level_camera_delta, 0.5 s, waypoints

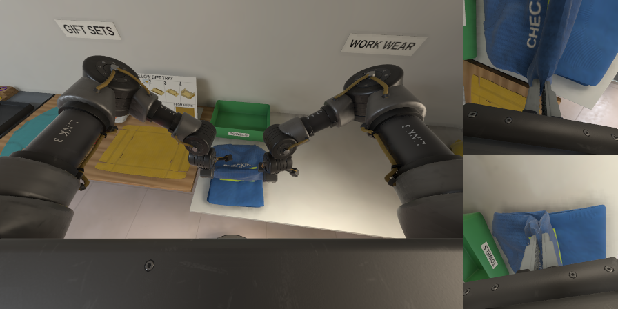R 152 622 326, 2 95 31, -7 31 -95, 7. L -91 622 344, 2 95 31, -7 31 -95, 6. Base. Head 0 56. Camera 786, 0 83 56, 100 0 0

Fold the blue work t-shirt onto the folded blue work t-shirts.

R497530470500500500499 L497531470500500500494
